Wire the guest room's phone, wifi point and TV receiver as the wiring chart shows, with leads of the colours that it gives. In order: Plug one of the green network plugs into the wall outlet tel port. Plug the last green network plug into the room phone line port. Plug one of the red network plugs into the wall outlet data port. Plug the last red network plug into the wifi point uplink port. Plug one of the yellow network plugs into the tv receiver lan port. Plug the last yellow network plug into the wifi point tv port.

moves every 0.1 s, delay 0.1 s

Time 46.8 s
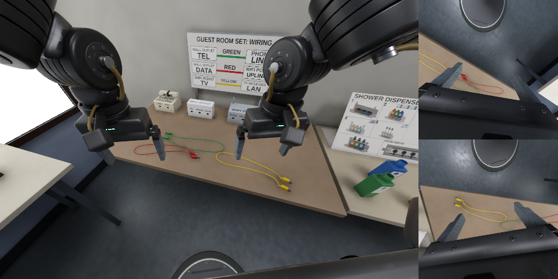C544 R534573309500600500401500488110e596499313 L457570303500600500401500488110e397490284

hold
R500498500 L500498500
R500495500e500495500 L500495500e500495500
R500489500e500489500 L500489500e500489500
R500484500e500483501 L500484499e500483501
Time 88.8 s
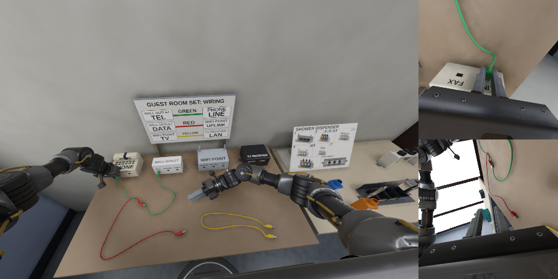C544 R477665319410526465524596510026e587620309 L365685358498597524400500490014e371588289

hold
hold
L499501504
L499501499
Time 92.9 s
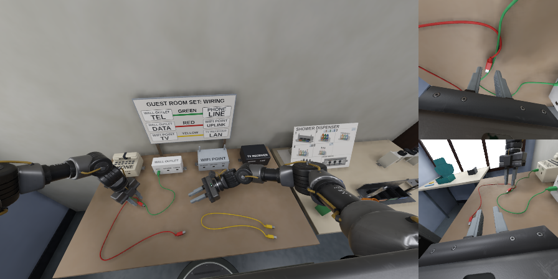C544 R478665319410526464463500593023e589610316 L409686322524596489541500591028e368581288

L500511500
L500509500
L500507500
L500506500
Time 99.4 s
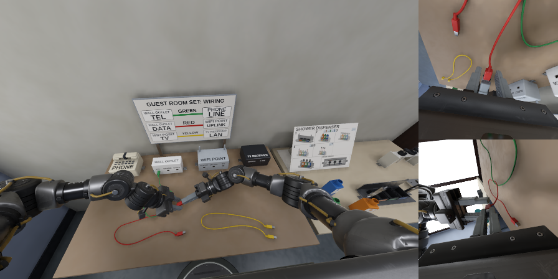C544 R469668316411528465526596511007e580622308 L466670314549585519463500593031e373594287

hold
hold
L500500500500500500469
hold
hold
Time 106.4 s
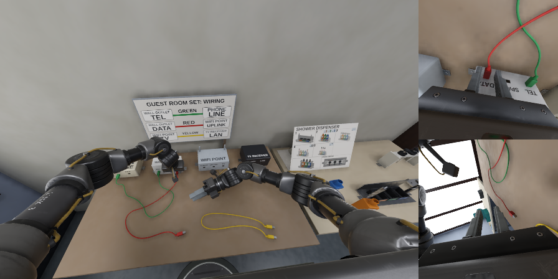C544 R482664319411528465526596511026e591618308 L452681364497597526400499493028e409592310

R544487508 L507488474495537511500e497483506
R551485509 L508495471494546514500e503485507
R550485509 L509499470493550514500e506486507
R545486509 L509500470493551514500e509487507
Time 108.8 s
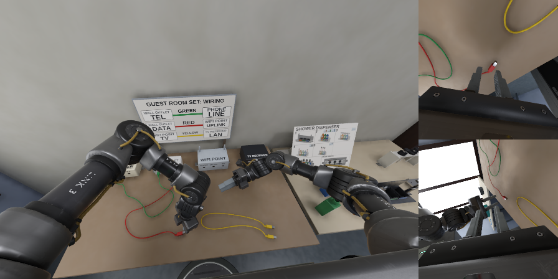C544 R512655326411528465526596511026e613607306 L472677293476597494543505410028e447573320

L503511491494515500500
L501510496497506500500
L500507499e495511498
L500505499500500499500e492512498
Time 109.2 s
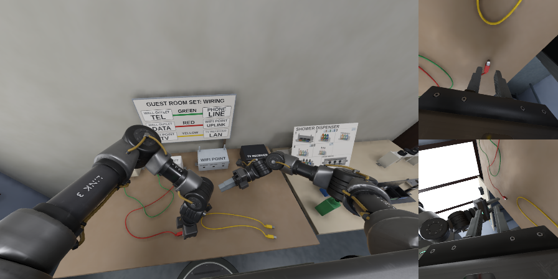C544 R512655326411528465526596511026e613607306 L473681291475596492530500405028e448577319

Le492508499
hold
L500500500
hold
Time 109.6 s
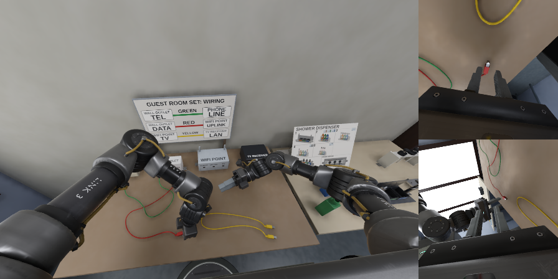C544 R513655326411528465526596511026e614607306 L473682291476597492530500405028e447580318

hold
L500508501
L499516501
L499518501
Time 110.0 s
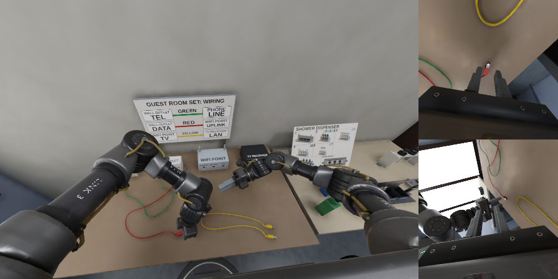C544 R513655326411528465526596511026e614607306 L473685291476597492530500405028e447582318

L499515501
L500512500
L500510499
L500508500
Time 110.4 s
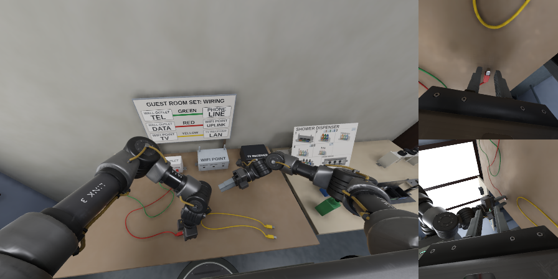C544 R513655326411528465526596511026e614607306 L473691291475597492530500405028e447586316

L500507500
hold
hold
hold
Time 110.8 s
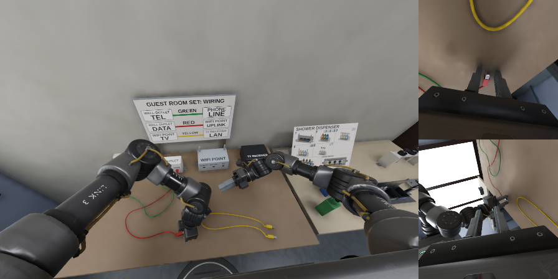C544 R513655326411528465526596511026e614607306 L473693291476597492530500405028e447587316

L500500500500500500472
hold
hold
hold
hold
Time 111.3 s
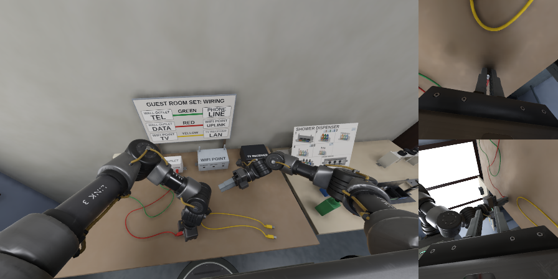C544 R513655326411528465526596511026e614607306 L473693291476597492530500405007e447587316

hold
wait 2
R498500499494503496504 L499491500
R496501498486506491500 L500480501501499499500
R494501496476510486500 L503468506503492495500
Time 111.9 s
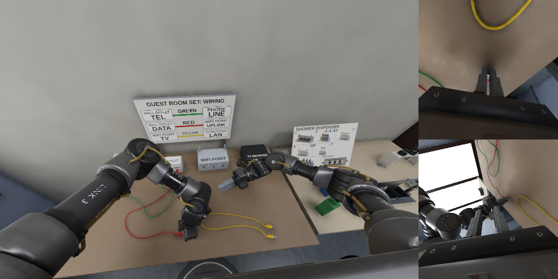C544 R512655325411530466532595501030e614607305 L473689291476597492530500405007e446585317

R493501495469514481500 L506464511506483490500
R491501495464518478500 L509472517507473484500
R490502495462521477500 L511484521506466478500
R490502494461523477500 L512489524504462475500
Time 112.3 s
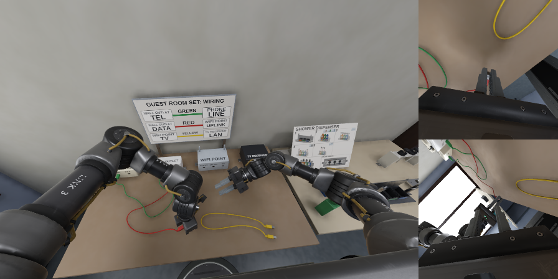C544 R508656323414541470551569449030e613610303 L476677298499600497561498421007e428578319

R490502494461524477500 L512489525502461474500
R491502494461526478500 L513489525499462474500e432513479
R492502494462528479500 L513489524495463473500
R492502494463530480500 L514488524492464472500
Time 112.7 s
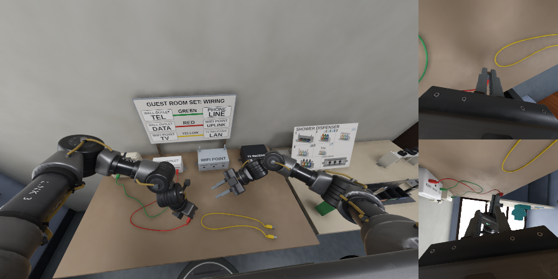C544 R505657321419553475537514408030e611614302 L482673308534594505588470463007e402582311

R491501495464531480500 L512487525489465471500
R491501495464533481500 L511486525487468471500
R491502495465534482500 L510487523485472472500
R492502494467535484500 L508490519486478477500
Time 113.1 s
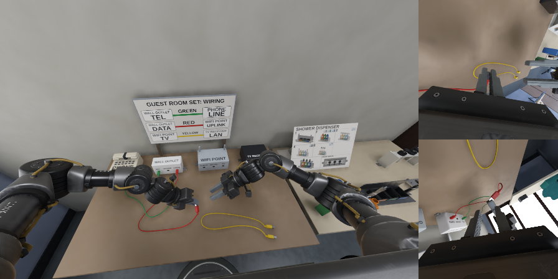C544 R502657319425564482489461409030e607617302 L487667317564576512575435510007e385592297

R492501494468535485500 L507492515488483482500
R494501495473531487500 L505495509492489488500
R494501497478526490500 L503497506495493492500
R496501498485519493500 L501498503497496495500
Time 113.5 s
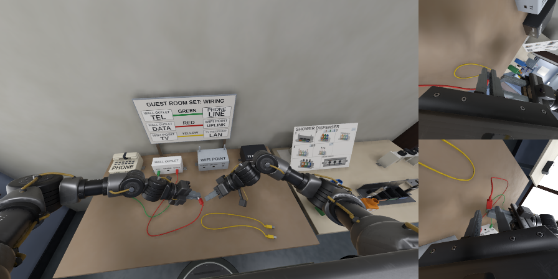C544 R499658317431572488445438444030e601619303 L488665322575564516558424531007e381598291

R497500498490512496500 L501499502498498497500
R499500499494507497500
R500500499497505498500
hold
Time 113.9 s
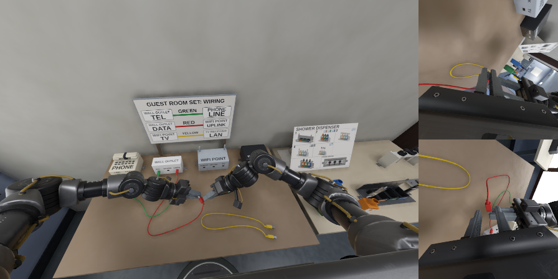C544 R498658317434574490435436459030e599619303 L489664323577562516555423534007e381598291

hold
R499500500
hold
hold
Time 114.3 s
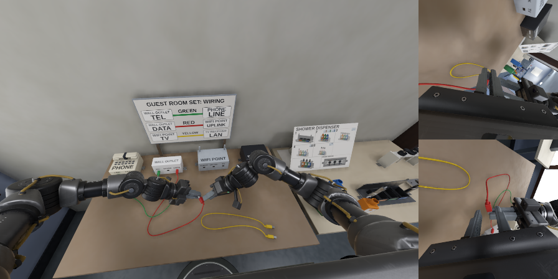C544 R498658317434574490435436459030e599619303 L489664323577562516555424533007e381598291

R495506499499501500500
R489512499
R487514499
R489512500500501499500
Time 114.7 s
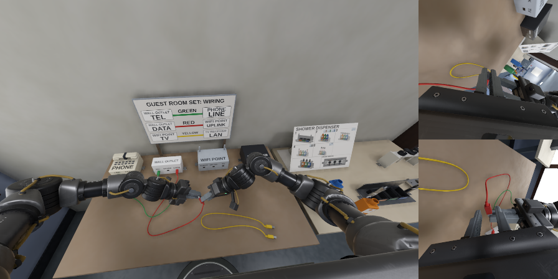C544 R494662316434574490434436461030e596622303 L489664323577562516555424533007e381598291

R491509499
R493508499
L500499500
R499502499
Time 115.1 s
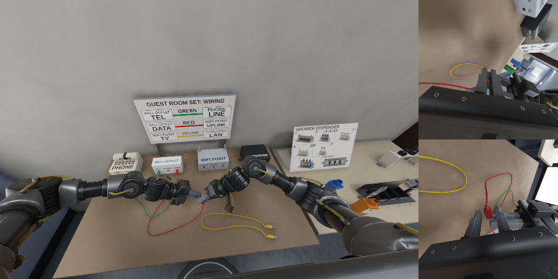C544 R491665316434574490434436461030e593623302 L489664323577562516555424533007e381598291

hold
R500500500500500500470
hold
hold
hold
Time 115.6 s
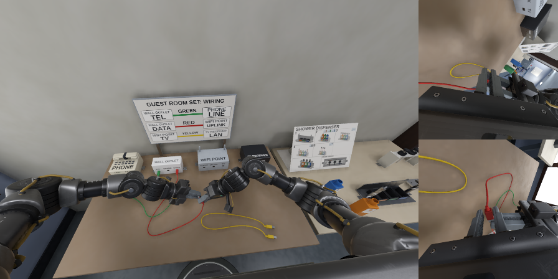C544 R491665316434574490434436461015e593623302 L489664323577562516555424533007e381598291

hold
hold
R500500500
hold
hold
L500500500500500500519
Le500497502
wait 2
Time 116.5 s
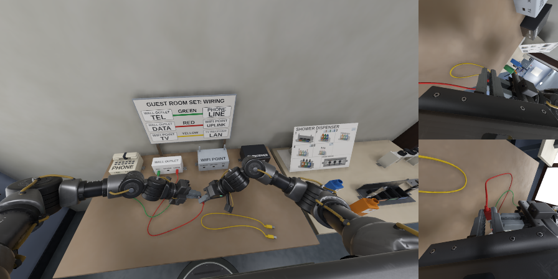C544 R491665316434574490434436461014e593623302 L489664323577562516555424533019e381597291

hold
hold
L497498500
L493495500
R502502504500501498500 L487491500
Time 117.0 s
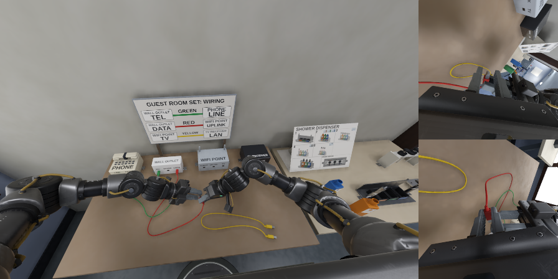C544 R491665316434574490434436461014e593623302 L488664323577562516555424533026e379597291

R505506512501503494500 L483488500
R509512524503507487500 L483487500
R514517537505510480500e483478529 L486490500
R519521547506513475500e478464541 L491494501
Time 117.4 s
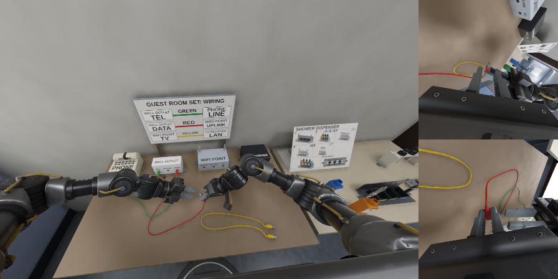C544 R494669323443582496424446464014e589619308 L482659323577562516555424533026e374592288

R523523555508516472500e469461542
R525524557510517472500e462464536
R523522555511516474500e456474526 L500500500
R518518549510513480500e460484515
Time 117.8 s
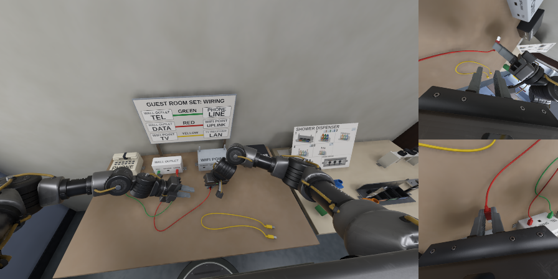C544 R503679345479597516404482479014e574605322 L480658323577562516555424534026e373592288

R510513538507508487500
R504509527504504494500
R500507518
R500505512
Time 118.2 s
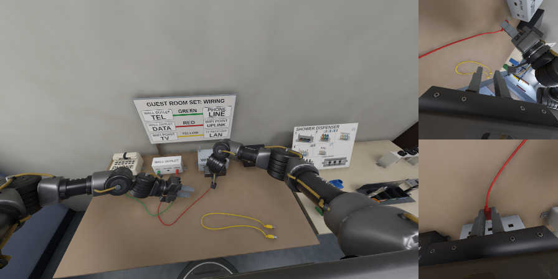C544 R507684360497597525401500489014e565602325 L480658323577562516555424533026e374592288

R499503507500500500500
R499501504
R499501502
hold
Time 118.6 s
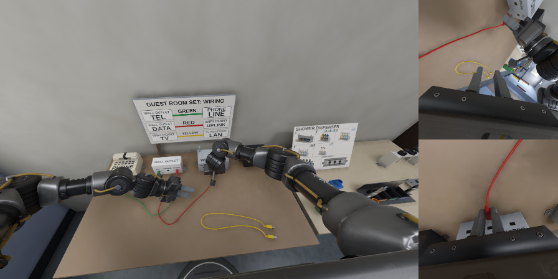C544 R506685363497597525401500489014e564602325 L480658323577562516555424533026e373592288

R500500500
R500500500
hold
hold
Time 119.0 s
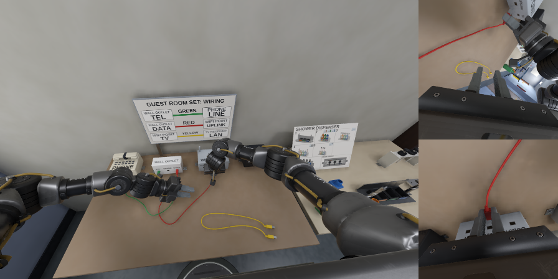C544 R506685364497597525401500489014e564602325 L480658323577562516555424533026e373592288

R503500504
R505500509
R506499512
R503499511
